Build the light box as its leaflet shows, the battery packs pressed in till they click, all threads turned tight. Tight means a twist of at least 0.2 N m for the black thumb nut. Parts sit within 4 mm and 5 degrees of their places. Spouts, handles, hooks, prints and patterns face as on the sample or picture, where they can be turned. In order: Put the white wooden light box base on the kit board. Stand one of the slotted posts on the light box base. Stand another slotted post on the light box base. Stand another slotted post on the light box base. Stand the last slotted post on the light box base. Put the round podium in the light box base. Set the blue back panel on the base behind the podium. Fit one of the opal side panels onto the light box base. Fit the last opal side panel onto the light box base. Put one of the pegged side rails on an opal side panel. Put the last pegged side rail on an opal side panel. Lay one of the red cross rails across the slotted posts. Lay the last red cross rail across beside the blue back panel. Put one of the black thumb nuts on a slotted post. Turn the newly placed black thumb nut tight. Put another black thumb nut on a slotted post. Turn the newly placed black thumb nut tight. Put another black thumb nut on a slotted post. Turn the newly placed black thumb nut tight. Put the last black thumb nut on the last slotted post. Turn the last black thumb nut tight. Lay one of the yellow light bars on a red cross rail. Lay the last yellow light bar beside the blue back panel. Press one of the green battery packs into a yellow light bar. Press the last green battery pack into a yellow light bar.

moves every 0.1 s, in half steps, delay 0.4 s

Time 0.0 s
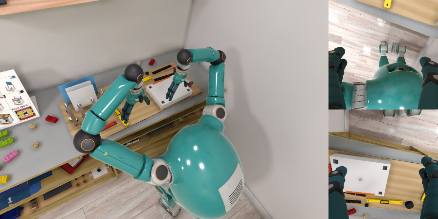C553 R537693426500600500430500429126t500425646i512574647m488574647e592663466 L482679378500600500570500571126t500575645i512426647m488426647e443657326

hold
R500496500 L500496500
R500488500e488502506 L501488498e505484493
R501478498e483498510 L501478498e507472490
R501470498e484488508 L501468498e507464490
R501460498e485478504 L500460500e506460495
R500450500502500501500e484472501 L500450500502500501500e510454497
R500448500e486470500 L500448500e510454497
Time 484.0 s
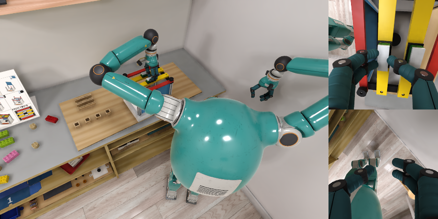C553 R648686416500600503598500479031t500475645i512523647m488523647e691599359 L497682442502599490444510582013t500515645i512484646m488484646e445642397

L500524500
L500528500t500471484i500523490m500523490
L498530499
hold
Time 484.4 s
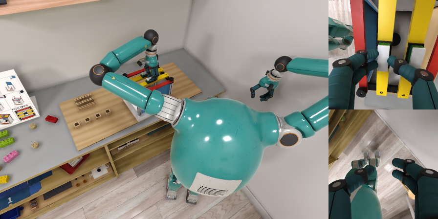C553 R648686416500600503598501479031t500475645i512523647m488523647e690599359 L497683442501600490444509582013t500515645i512485646m488485646e444642397

L501528498
L501524498
L501516498
L501506498
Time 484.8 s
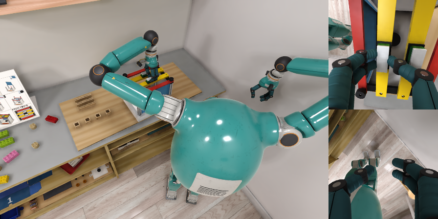C553 R648686416500600502598501479031t500475645i512523647m488523647e690599359 L497684442501600490444509582013t500514644i512484646m488484646e444642396

L501500498
L501494498
L501494498
hold
hold
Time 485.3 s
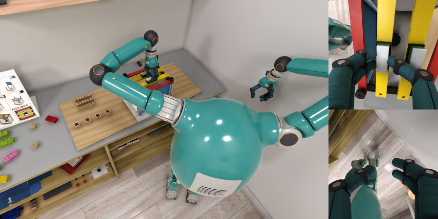C553 R648686416500600502598500479031t500475645i512523647m488523647e691599359 L497684442501599490444509582013t500514644i512484646m488484646e444642397

hold
hold
hold
hold
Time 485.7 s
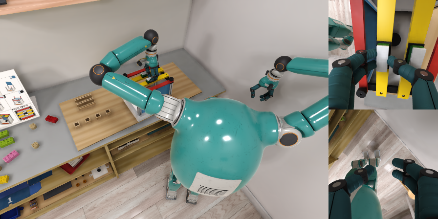C553 R648686416500600503598500479031t500475645i512523647m488523647e691599359 L497683442501599490444509582013t500514644i512483646m488483646e444642397

L500502500
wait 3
L500504500
L500506500
L500506500
hold
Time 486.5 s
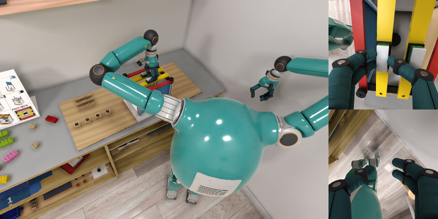C553 R648686416500600503598500479031t500475645i512523647m488523647e691599359 L497683442501599490444509582013t500514644i512483646m488483646e444642397

hold
Lt500485493i500513495m500513495
Lt500501500i500501500m500501500
Lt500502500i500499500m500499500
Lt500502500i500497500m500497500
L500502500t500503500i500496500m500496500
Lt500503500i500496500m500496500
Lt500503500
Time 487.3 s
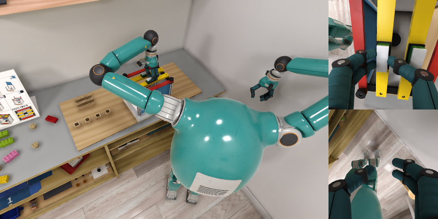C553 R648686416500600503598500479031t500475645i512523647m488523647e691599359 L497684442501599490444509582014t500514644i512483646m488483647e444642397

L500494500t500507501i500495500m500494500
L500480500t500515501i500488500m500487500
L500462497t500514501e504480501
L498448489e505468494
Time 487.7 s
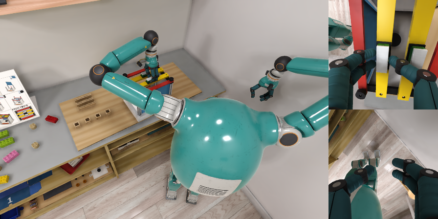C553 R648686416500600503598500479031t500475645i512523647m488523647e691599359 L497684442501599489444510582022t500518644i512479647m488479647e444642397

L497442478t500505501i500496500e501466486
L494444471t500502500e500468477
L496456472e500474480
L498466479t500501500
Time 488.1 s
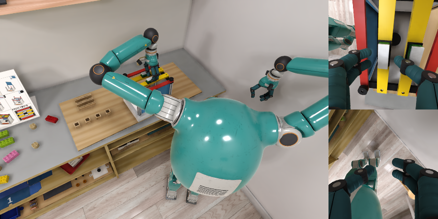C553 R648686416500600503598500479031t500475645i512523647m488523647e691599359 L497680442502599490444510582044t500530645i512470647m488469647e445641397

L500482487
L499490494
hold
hold
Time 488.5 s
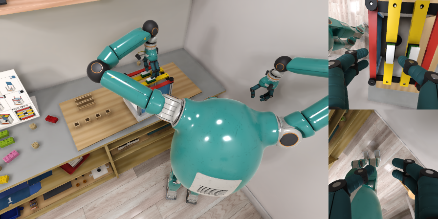C553 R648685416500600503598501479031t500475645i512523647m488523647e690599359 L496668436502599490444509582052t500535645i512466647m488465647e445634392

hold
hold
hold
hold
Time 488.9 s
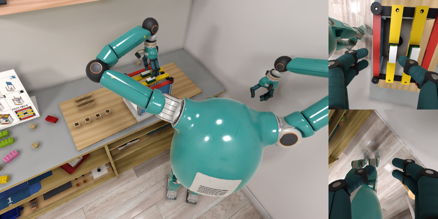C553 R648686416500600503598500479031t500475645i512523647m488523647e691599359 L496666434502599490444509582053t500536646i512466647m488465647e445632391

hold
hold
hold
hold
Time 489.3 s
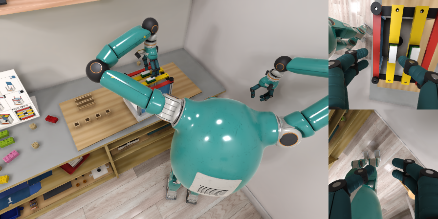C553 R648686416500600503598500479031t500475645i512523647m488523647e691599359 L496666434502599490444510582053t500536646i512466647m488465647e445632391

hold
hold
hold
hold
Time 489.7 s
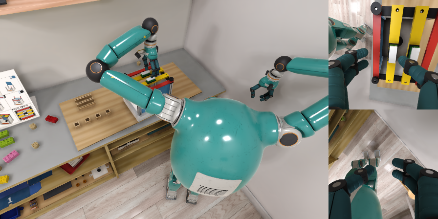C553 R648686416500600503598500479031t500475645i512523647m488523647e691599359 L496666434502599490444510582053t500536646i512466647m488465647e445632391

done
